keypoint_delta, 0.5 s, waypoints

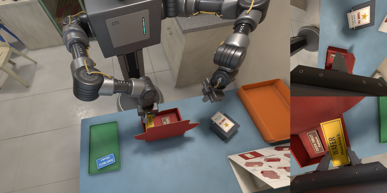R -29 823 321, 0 100 -9, -99 -1 -12, 51. L 270 685 357, -8 100 -2, 18 0 -98, 0. Base. Camera 1717, -5 87 49, 100 6 0

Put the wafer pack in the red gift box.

R544526500499500503509502496 L500500500500501496499501505 B500500500
